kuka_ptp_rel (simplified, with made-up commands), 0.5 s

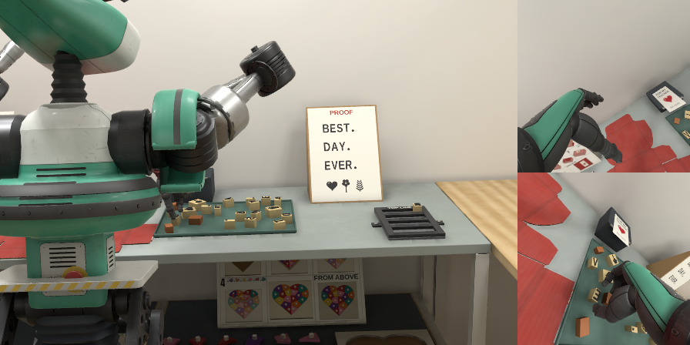R joints -50 145 51 129 59 -75 108, 457 -129 41, -4 -14 -99, 98 -22 0, 24, tips 15 20 125, 15 74 125, 7 43 74, -10 40 66, -21 39 59. L joints 115 15 -55 73 58 -108 46, 587 51 401, 0 0 -100, -100 0 0, 96, tips 15 12 123, 21 -106 124, 4 -106 125, -13 -107 122, -28 -104 102. Torso joints 185. Base. Camera -1196 -367 551, 97 2 -25, 1 -100 -4

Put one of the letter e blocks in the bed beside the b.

R: PTP_REL {A1 -1.54, A2 0.78, A3 -1.02, A4 -0.69, A5 -1.88, A6 0.64, A7 1.30}
R: GRIP(23.8)
